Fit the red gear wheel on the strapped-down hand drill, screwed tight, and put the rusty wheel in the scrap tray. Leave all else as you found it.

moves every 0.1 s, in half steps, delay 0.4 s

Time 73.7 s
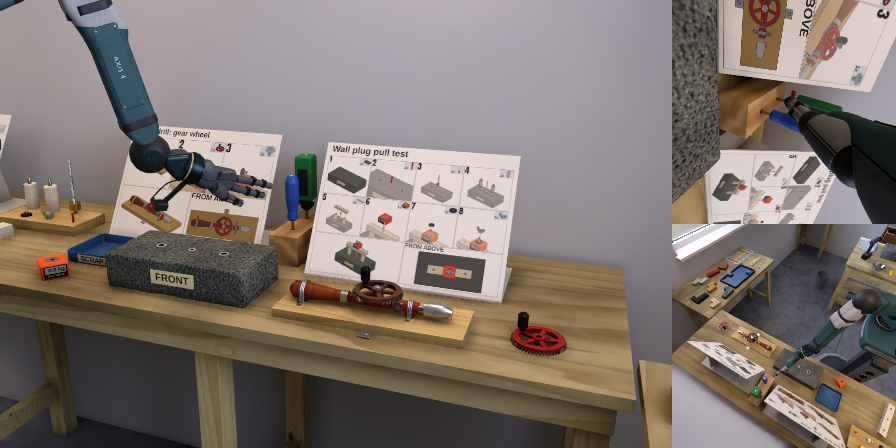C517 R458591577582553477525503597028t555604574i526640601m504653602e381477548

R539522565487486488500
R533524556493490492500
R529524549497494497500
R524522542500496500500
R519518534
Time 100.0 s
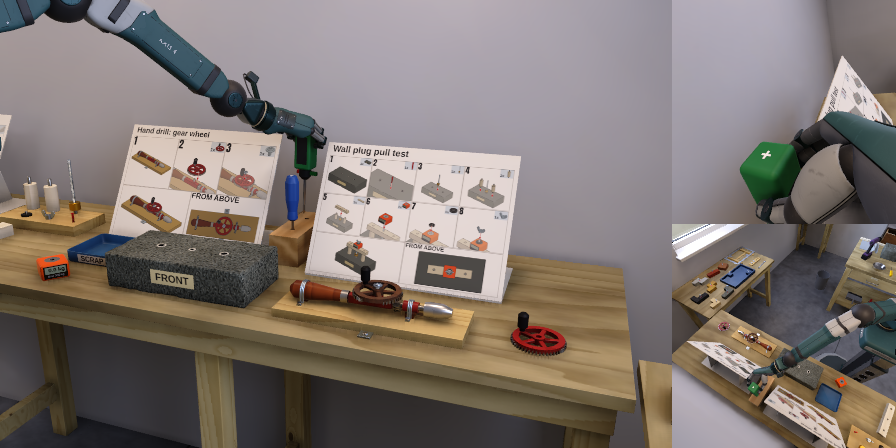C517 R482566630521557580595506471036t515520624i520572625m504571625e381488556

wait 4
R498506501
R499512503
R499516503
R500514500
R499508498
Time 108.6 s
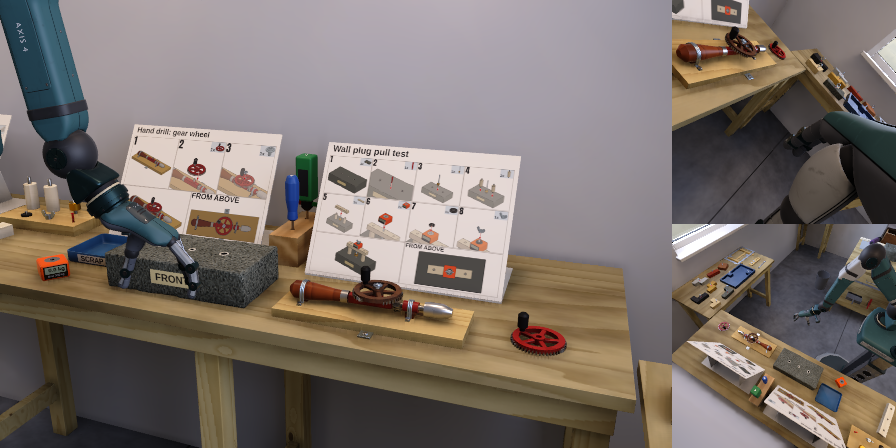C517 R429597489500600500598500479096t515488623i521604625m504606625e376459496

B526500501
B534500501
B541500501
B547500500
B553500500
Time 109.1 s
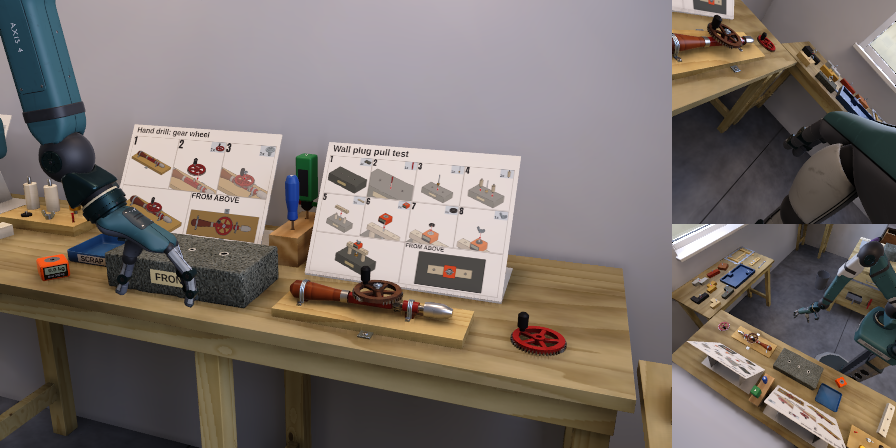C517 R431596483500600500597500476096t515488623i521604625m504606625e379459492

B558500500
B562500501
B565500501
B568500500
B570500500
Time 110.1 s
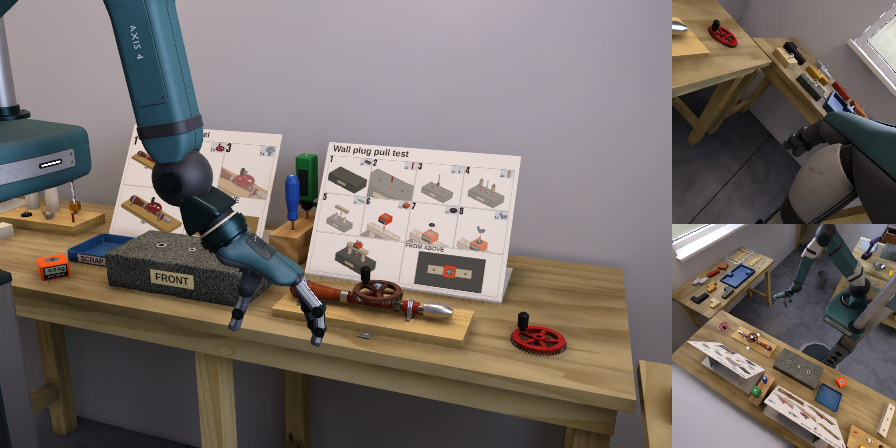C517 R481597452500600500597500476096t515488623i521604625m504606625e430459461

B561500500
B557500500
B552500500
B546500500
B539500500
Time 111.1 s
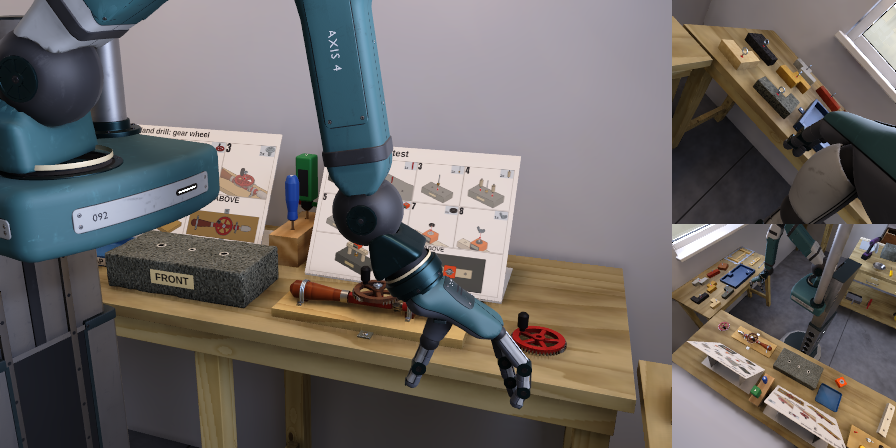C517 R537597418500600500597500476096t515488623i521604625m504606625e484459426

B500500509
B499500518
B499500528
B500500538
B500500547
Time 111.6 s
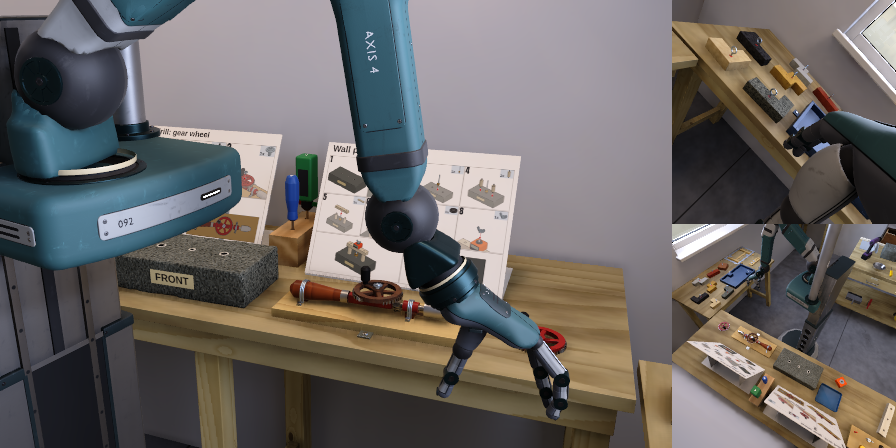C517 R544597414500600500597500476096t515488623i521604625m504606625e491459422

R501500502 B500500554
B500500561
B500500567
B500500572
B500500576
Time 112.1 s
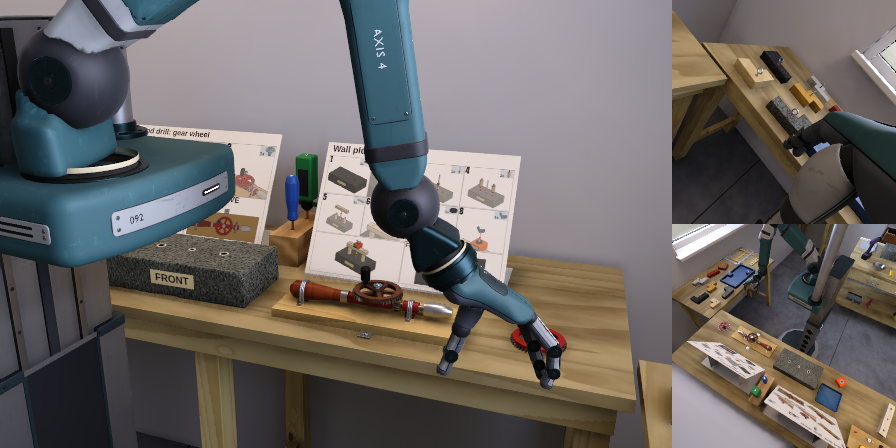C517 R546597429500600500599500488096t515488623i521604625m504606625e493459432

R498500501 B500500579
B500500581
B500500580
B500500580
B500500578
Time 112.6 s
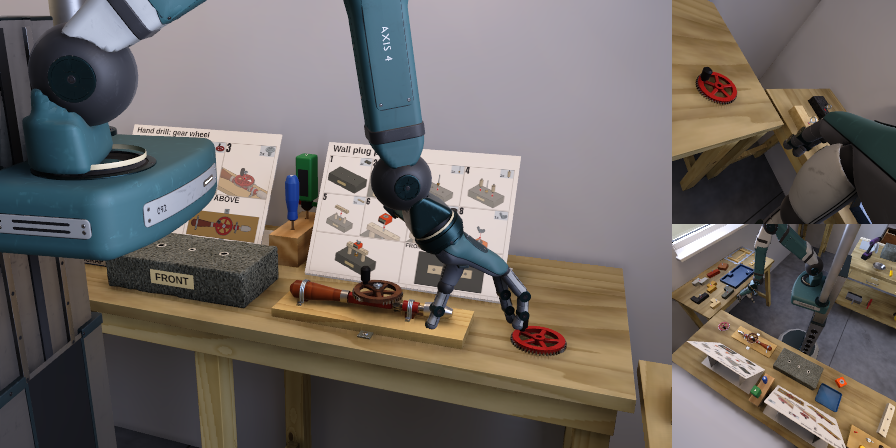C517 R546597460500600500599500511096t515488623i521604625m504606625e494459453

B500500574
B500500569
B500500564
B500500558
R500498500 B500500551
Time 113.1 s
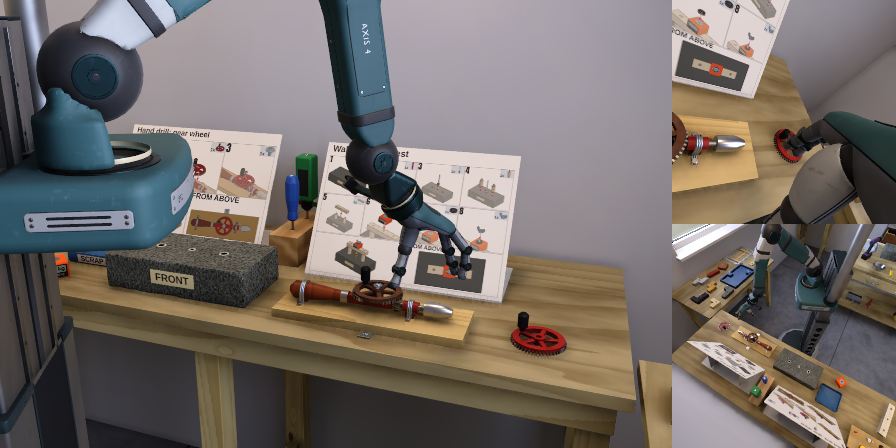C517 R534597503500600500590500543096t515488623i521604625m504606625e488459477

B500500543
B500500534
R502500499 B500500524
B500500514
R501500497 B500500506
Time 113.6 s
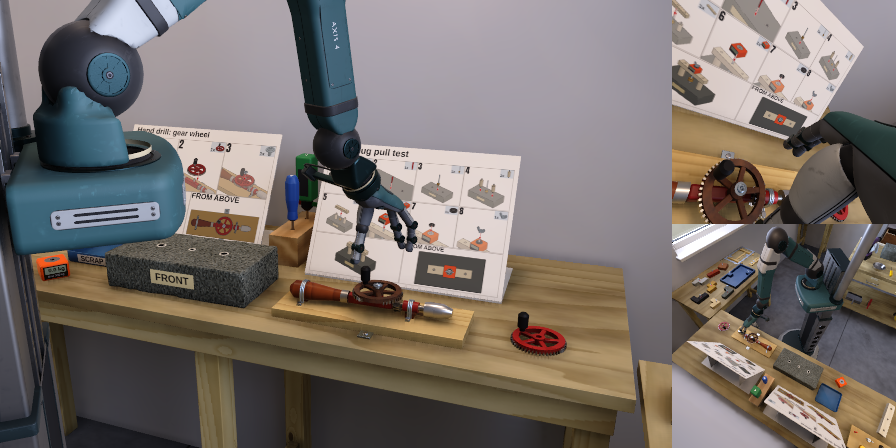C517 R517597530500600500578500563096t515488623i521604625m504606625e479459494

hold
R500500500
hold
hold
R503500497
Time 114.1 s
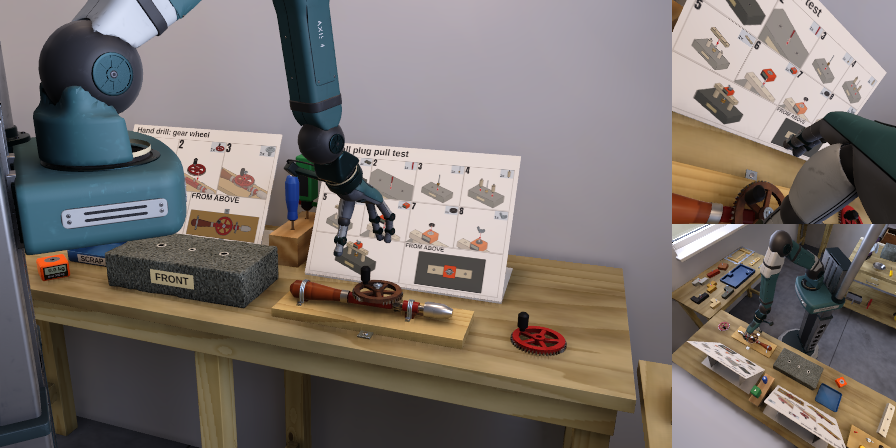C517 R511596538500600500573500569096t515488623i521604625m504606625e475459499

R516504486500504500500
R531510474500510500500
R536510470500512500500
R530508472500510500500
R517504483
hold
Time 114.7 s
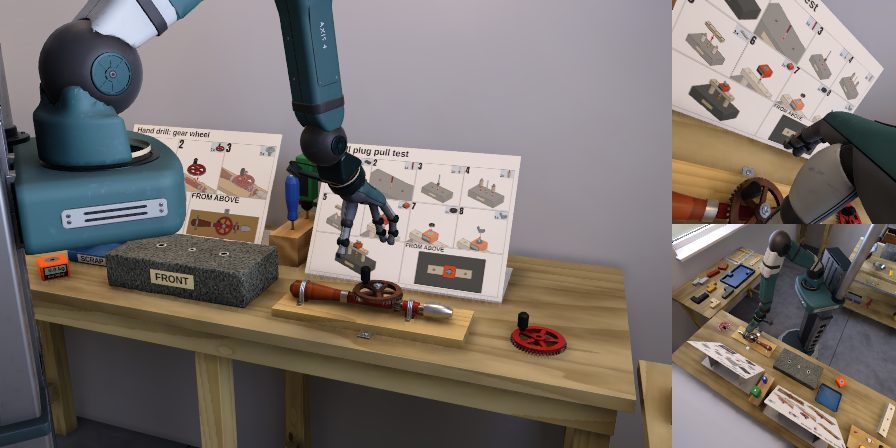C517 R513597536500600500574500567096t515488623i521604625m504606625e476459498

hold
R501500497
R501504497
R500522500
R500542500
R503558501
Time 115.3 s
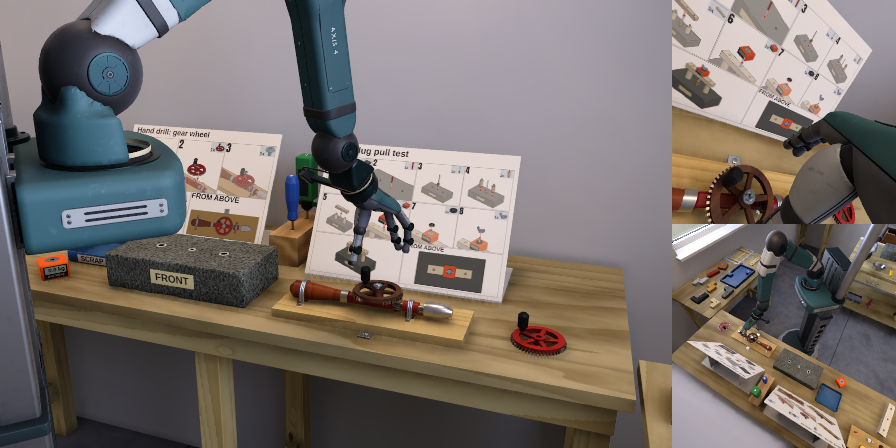C517 R518599532500600500578500563096t515488623i521604625m504606625e480461496

R503564501
R500556500
R499544498
R500524500
hold
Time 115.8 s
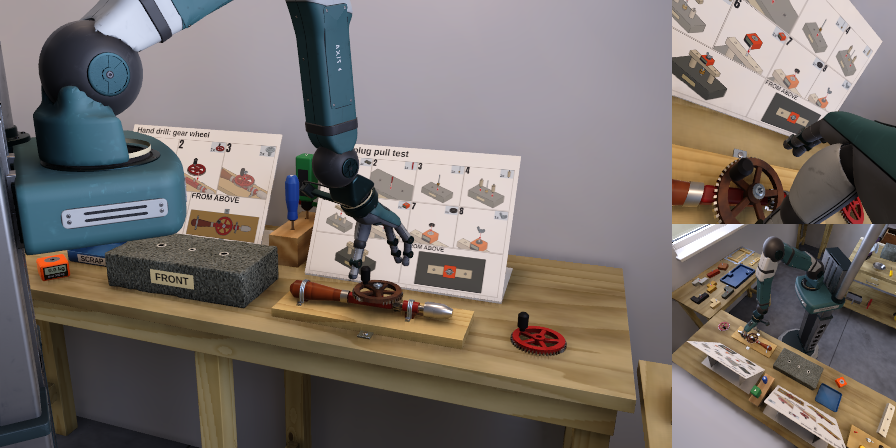C517 R518607531500600500578501563096t515488623i521604625m504606625e484468499

hold
hold
hold
hold
hold
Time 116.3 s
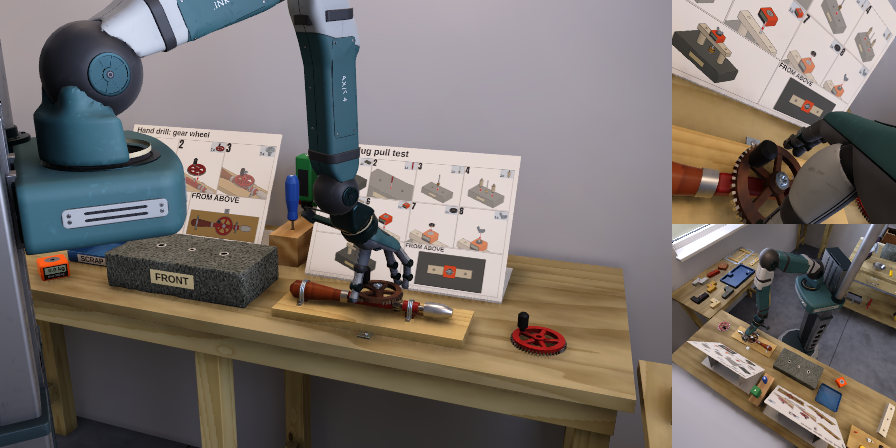C517 R518617532500600500578500563096t515488623i521604625m504606625e487477501

R498500501
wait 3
Rt500504501i500495500m500494500
hold
Rt500506501m500494500
Rt500507500i500503499m500494500
Rt500506500i500507498m500494500
Rt500505500m500494500
Rt500499500m500495500
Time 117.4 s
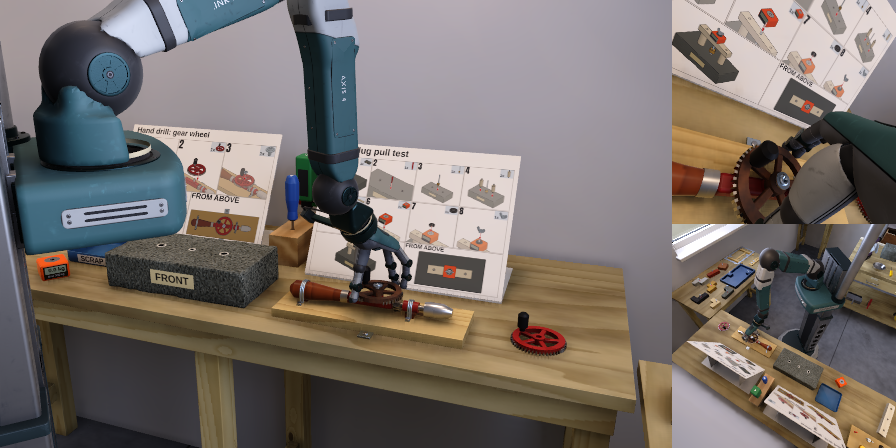C517 R518616532500600500578500563094t515491624i521598626m504602625e487477502

Rt500504501i500501500m500499501
Rt500511501i500496501m500497500
Rt500519501i500492502m500496500
R500494500t500519501i500491502m500494500
R503486501m500492500
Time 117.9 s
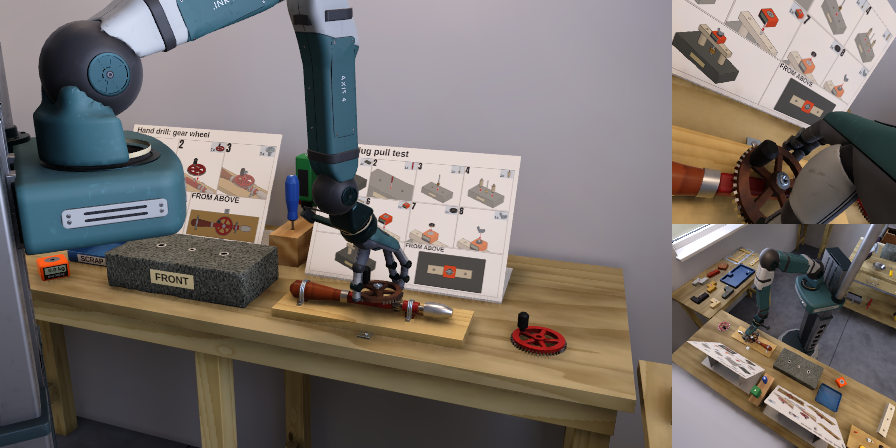C517 R518616532500600500578500563087t515497624i521602625m504595625e487477502

R503478501m500491500
R503468501
R504462499t499517500
R505464496
R503472497500502500500
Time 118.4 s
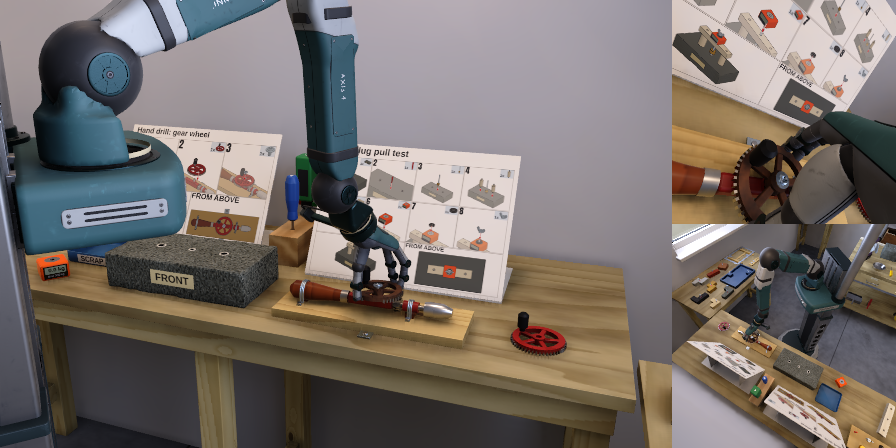C517 R518616531499600500578500563081t516500625i521597627m504596625e487476501

R501486497
hold
hold
R481494511500494500500
R457486522500488500500
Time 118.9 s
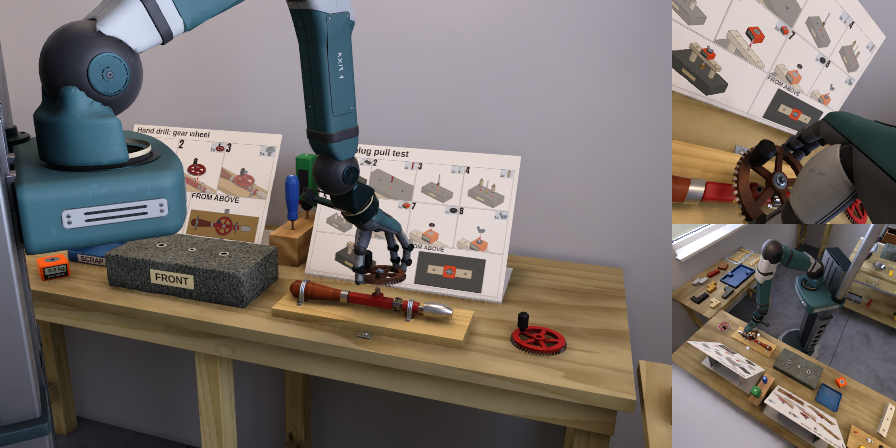C517 R518607531500600500578500562081t515501625i521598627m503596625e484469498

R434478535500484500500
R416474545502478499500
R406476551500474500500
R401478555500474500500
R399484556501474502500
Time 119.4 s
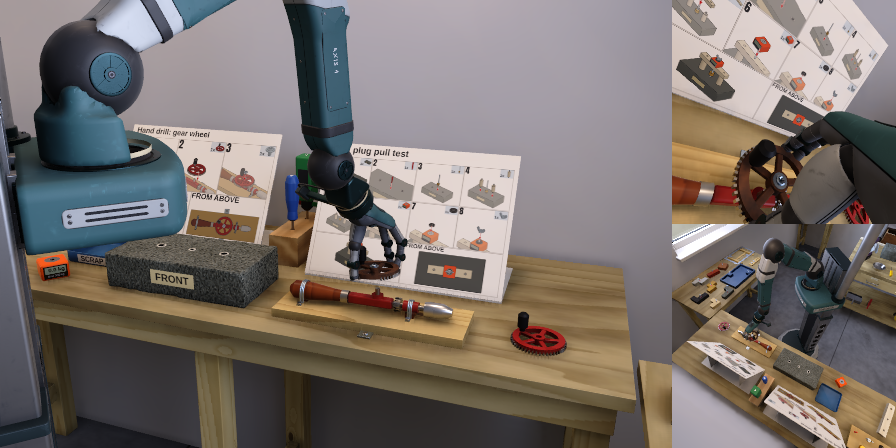C517 R514606533500600500576500565081t515501625i521598627m503596625e481467500

R397488557501472502500
R397492555500472500500
R395494557501472502500
R395498557501472502500
R395500557500472500500
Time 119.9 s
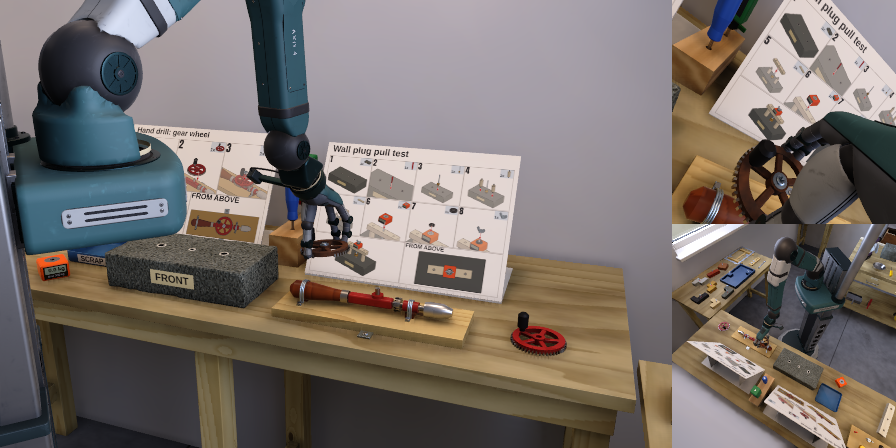C517 R490600547500600500559500581081t515501625i521598627m503596625e467461508

R395500555500472500500
R395498555501472502500
R395498555501474502500i499494501m502491499
R395500555501474502500
R395500555501476502500
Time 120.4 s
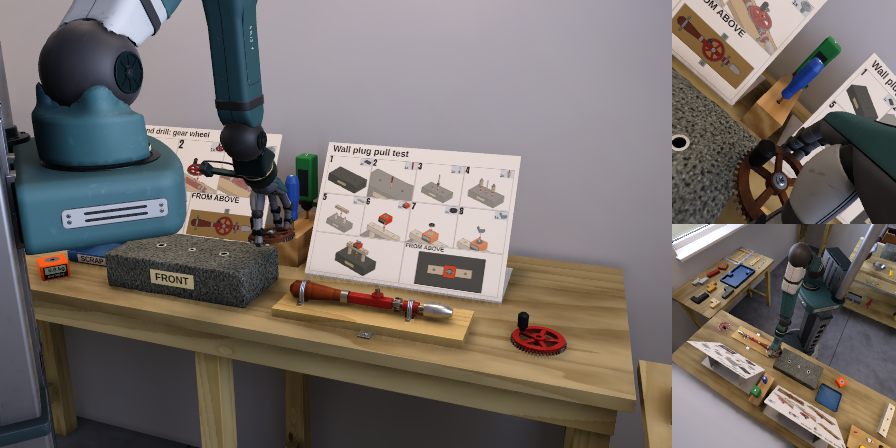C517 R464599562500600500535500594081t515501625i521598627m503596625e451460516

R397498555501476502500
R396498553501476502500
R396500553501478502500
R396500553501480502500
R397498555503480501500
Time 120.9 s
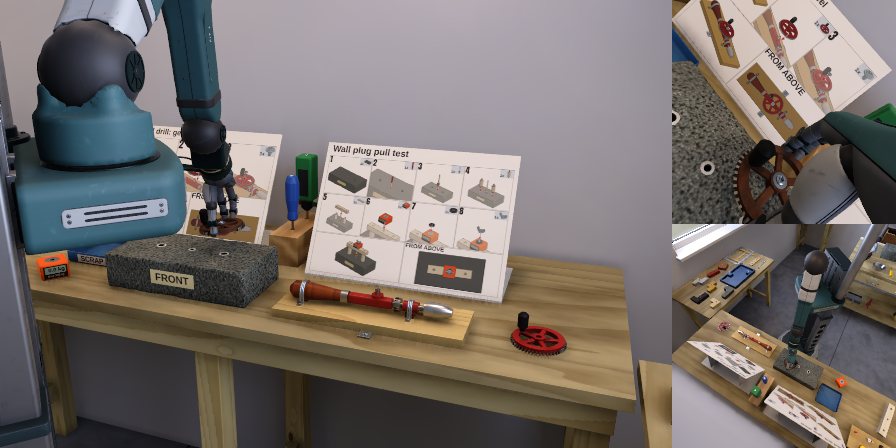C517 R437599577500600500511500599081t515501625i521597627m504596625e434462522

R396498553503480501500
R396498553500482500500
R398498552500484500500
R398500552501484502500
R400510552503486501500
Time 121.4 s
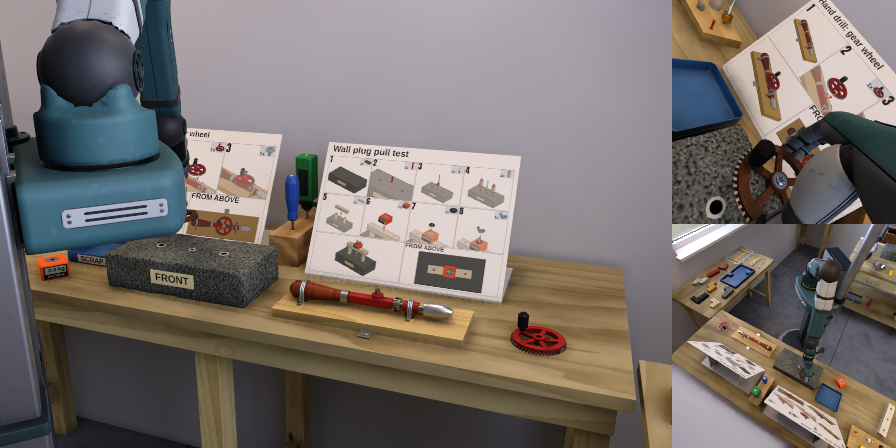C517 R410599592500600500491500600081t515501625i521597627m504596625e420467525

R405526549503486501500
R423550539502490499500
R443568529501492502500
R462562518
R478544510503498501500
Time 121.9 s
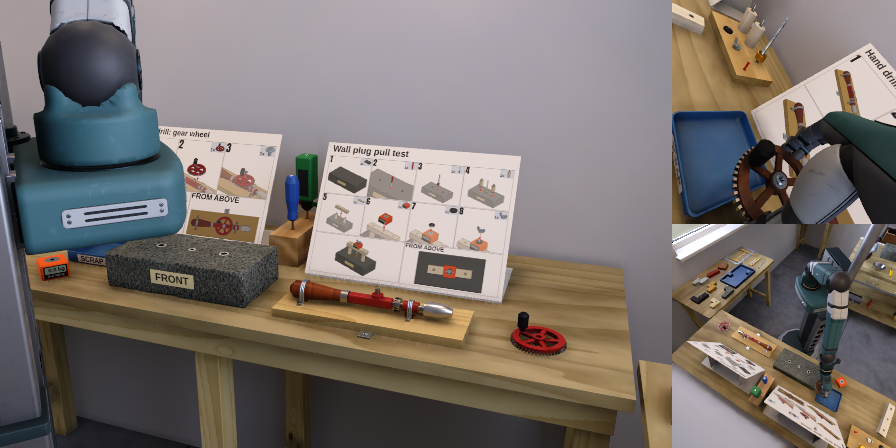C517 R383600606500600499475501597081t515501625i521598627m504596625e407477528

R491522503
hold
hold
hold
hold
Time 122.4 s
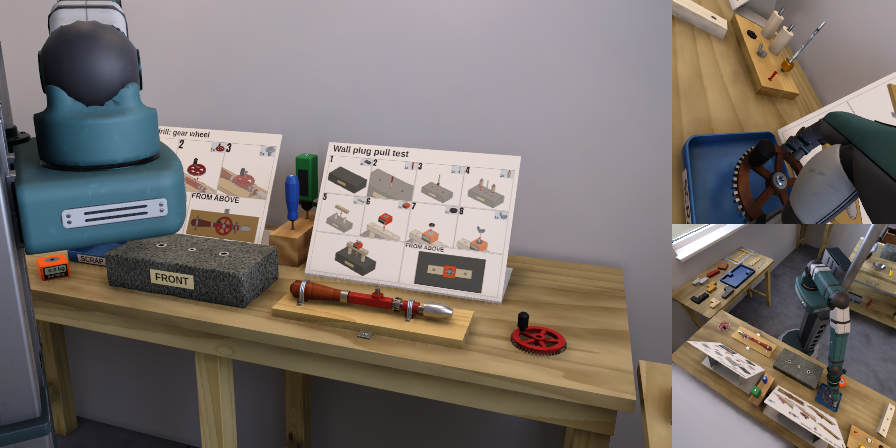C517 R369615614500600499469501595081t515501625i521598627m504596625e400496532

Rt501515500m500491500
R501498497
hold
hold
hold
R500504500499506504500
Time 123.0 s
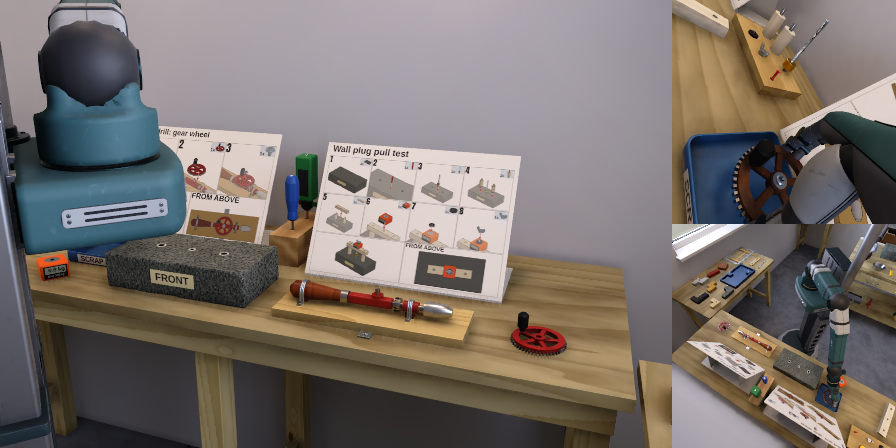C517 R369616614500600500469500595081t515501625i521598627m504596625e400497532

R500512500497514510500
R499522498496518512500
R501530497498518513500
R502534499
R500538500
R499532498500500500500
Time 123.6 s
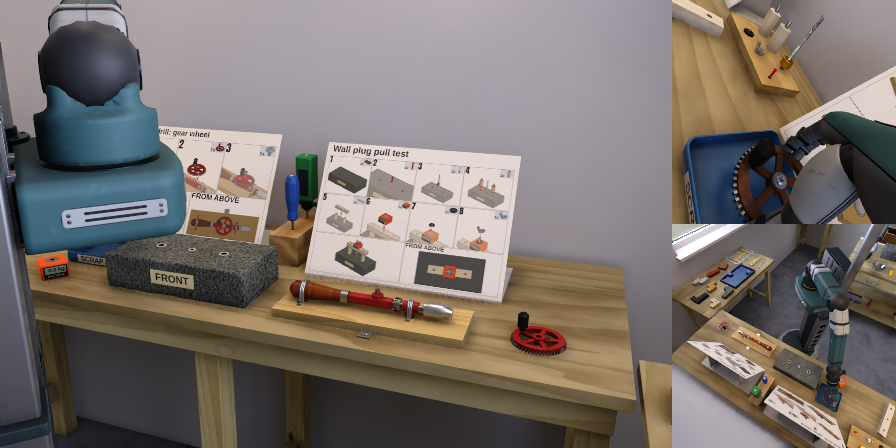C517 R369617614496600499473500596081t516501624i521598627m504596625e400498533

R499522498
R501518497t499516500m501492500
hold
hold
hold
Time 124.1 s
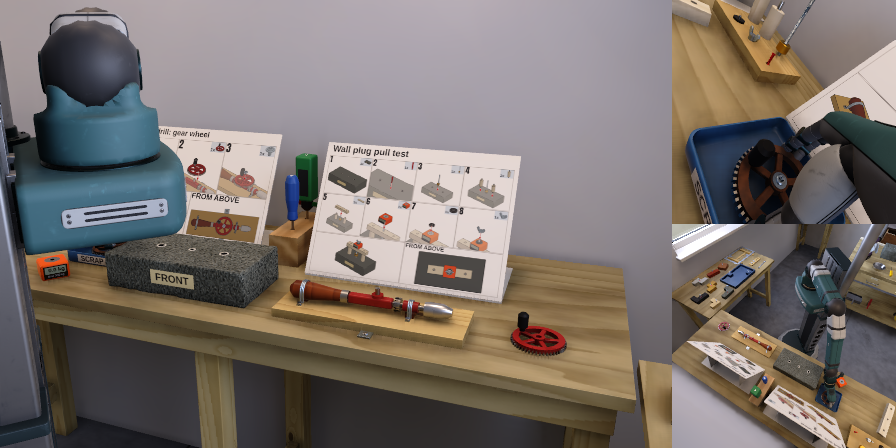C517 R368626614490600499481499598081t516501624i521597627m504596625e400506533

Rt500512501i499496501m500494501
Rt500504500i500499500m500498500
Rt500499500i500501500m500501500
Rt500497500i500503499m500503500
Rt500496500i500504499m500505500
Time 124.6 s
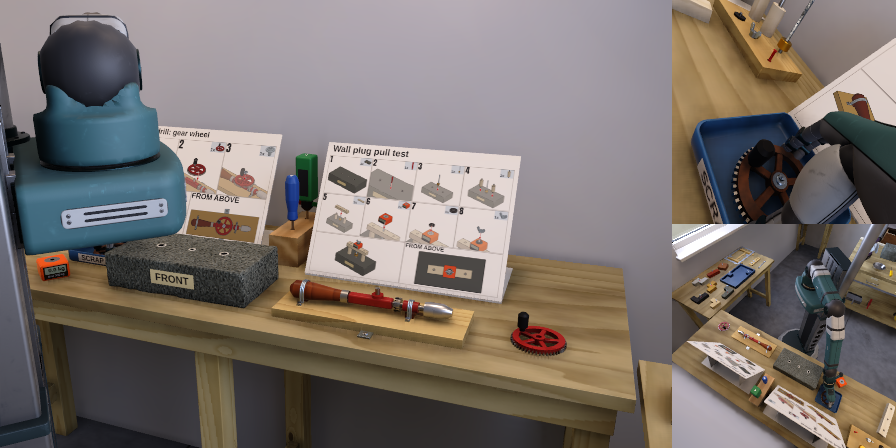C517 R369628614490600500481498598081t515501624i521597627m504596625e400508534

Ri500501499
Ri500501500m500505500
Ri500499500m500506500
Rm500506500
Rm500507500
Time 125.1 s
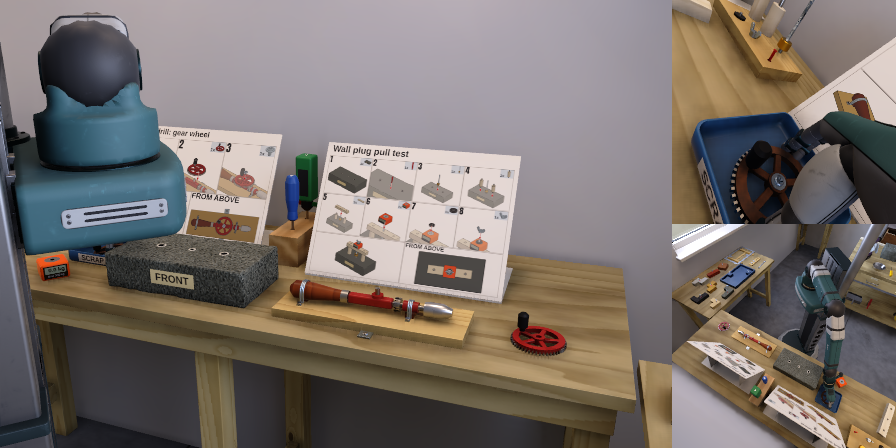C517 R369628614490600500481499598086t515497624i521598626m505596624e400508534

hold
Rm499506500
Rm499506500
hold
R497500499
